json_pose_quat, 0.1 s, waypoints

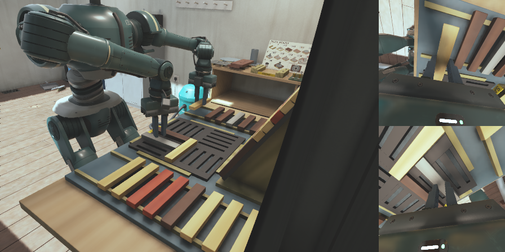R 385 -74 68, 0 0 -100, -45 -89 0, 16. L 360 240 87, 0 0 -100, 100 0 0, 27. Base. Camera 827 -626 436, -46 77 -43, 84 54 6
{"right": {"position": [0.385, -0.074, 0.068], "rotation": [0.000, 0.973, -0.232, -0.002], "gripper": 0.016}, "left": {"position": [0.360, 0.240, 0.087], "rotation": [0.000, 0.707, 0.707, -0.001], "gripper": 0.027}, "base": [0.000, 0.000, 0.000]}

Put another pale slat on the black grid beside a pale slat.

{"right": {"position": [0.388, -0.094, 0.080], "rotation": [-0.001, 0.962, -0.273, -0.003], "gripper": 0.042}, "left": {"position": [0.354, 0.212, 0.090], "rotation": [0.000, 0.709, 0.705, -0.003], "gripper": 0.020}, "base": [-0.001, 0.000, 0.000]}
